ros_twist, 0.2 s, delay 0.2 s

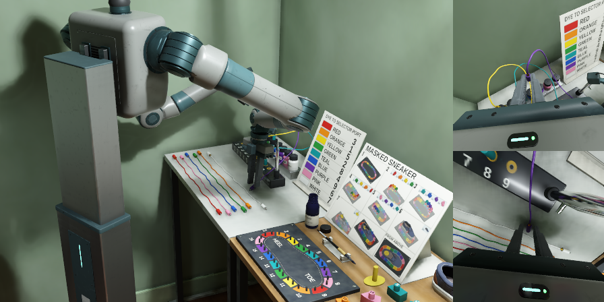R 511 -166 852, -13 2 -99, -17 -99 0, 27. L 754 -79 1051, 52 -61 -59, -77 -63 -2, 12. Base. Camera -1036 -1377 1813, 69 61 -39, 66 -75 -1

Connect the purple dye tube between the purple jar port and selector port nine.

right_twist: {linear: {x: 0.000, y: -0.001, z: -0.006}, angular: {x: 0.00, y: 0.00, z: 0.00}}
right_gripper: {position: 0.027}
left_twist: {linear: {x: 0.000, y: 0.000, z: 0.000}, angular: {x: 0.00, y: 0.00, z: 0.00}}
left_gripper: {position: 0.000}
cmd_vel: {linear: {x: 0.000, y: 0.000}, angular: {z: 0.00}}
